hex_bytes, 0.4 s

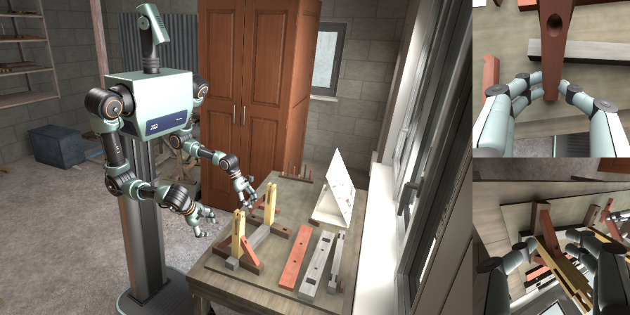R -90 732 989, 42 81 41, 24 -53 81, 38, tips 0 -28 146, 12 28 147, -12 27 147. L 98 799 1267, 51 81 -31, -55 2 -84, 17, tips 0 17 144, 12 -17 146, -12 -17 146. Base. Camera 915, 1 40 92, 100 -3 0

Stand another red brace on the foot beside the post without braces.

800800800800800800B188008008008008008008008008008218098A2800800800FBF800800800800800800800800800800800800
